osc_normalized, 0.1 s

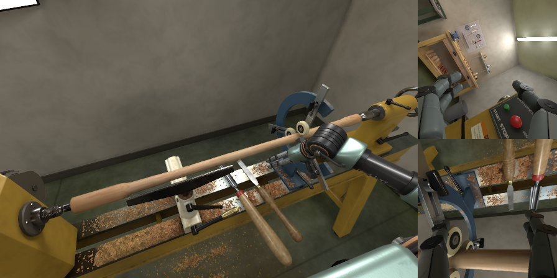R 463 -439 1093, 44 -12 -89, 11 99 -8, 126, tips 0 -76 146, 12 74 147, -12 74 147. L 65 592 1053, 13 96 26, 38 -29 88, 90, tips 0 54 146, 12 -53 146, -12 -52 147. Base. Head -17 46. Camera 125 -25 1659, 67 -20 -72, -29 -96 0

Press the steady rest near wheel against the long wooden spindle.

[-0.006, 0.002, -0.009, 0.004, -0.007, -0.009, -0.99, 0.000, 0.000, 0.000, 0.000, 0.000, 0.000, 0.000, 0.000, 0.000, 0.000, 0.000, 0.000, 0.000, 0.000, 0.000, -0.42, 0.000, 0.000, 0.000, 0.000, 0.000, 0.000, 0.000, 0.000, 0.000, 0.000, 0.000, 0.000, 0.000, 0.000]
